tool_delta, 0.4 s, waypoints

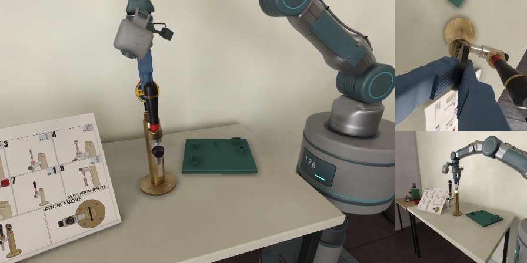R -140 165 632, 0 100 -1, 29 -1 -96, 5. Base. Camera 497, -1 43 90, 100 2 0

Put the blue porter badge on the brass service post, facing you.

R502500510500500500495 B500500500
